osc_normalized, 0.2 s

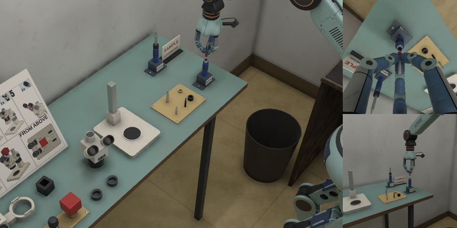R 582 -112 963, 1 0 -100, 0 100 0, 2, tips 0 -9 146, 8 4 147, -7 4 146. Camera 82 1291 2156, 28 -63 -72, -90 -44 3

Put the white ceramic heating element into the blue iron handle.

[0.000, -0.001, -0.062, 0.000, 0.000, 0.000, 1.00, 0.000, 0.000, 0.000, 0.000, 0.000, 0.000, 0.000, 0.000, 0.000]
